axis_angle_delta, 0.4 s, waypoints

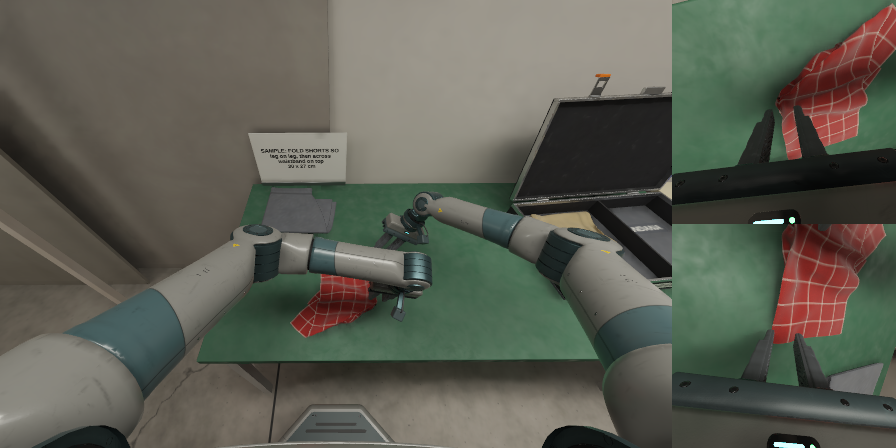R 646 -149 62, -6 47 -88, 8 88 46, 31. L 484 -130 71, 23 17 -96, 8 98 19, 31. Base. Head 0 49. Camera 135 -3 807, 66 0 -75, 0 -100 0

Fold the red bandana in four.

right position: 0.0 -0.4 3.5; rotation: -0.50 0.25 -0.83 15.1; gripper: 3.7
left position: 0.3 2.8 3.8; rotation: -0.19 0.25 -0.95 13.4; gripper: 3.4
base: 0.0 0.1 0.0
